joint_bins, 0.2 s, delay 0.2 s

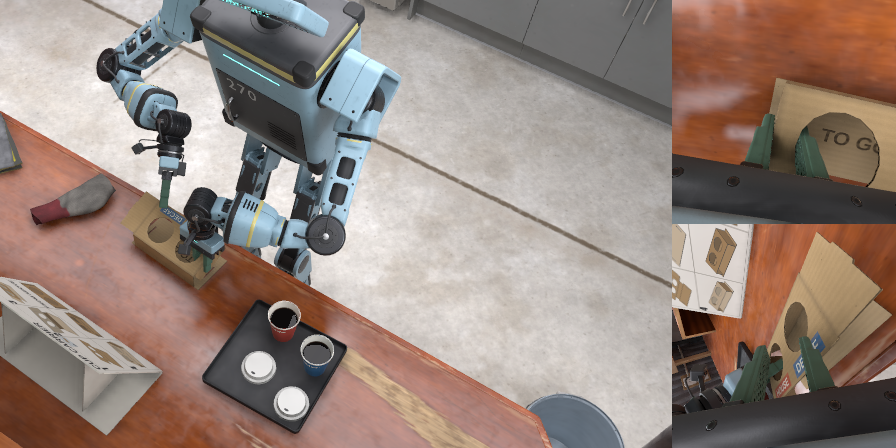R joints 37 43 -64 136 2 -68 -53, 377 -94 131, 68 37 -63, -43 -50 -75, 34. L joints 59 19 -70 99 40 -98 -114, 424 71 50, 15 8 -99, -4 -100 -8, 22. Torso joints 492. Base. Camera 1171 820 1676, -53 -27 -80, -56 83 9

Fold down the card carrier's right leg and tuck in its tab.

147 126 123 120 158 118 103 90 128 128 128 128 128 128 128 1 128 128 128 128
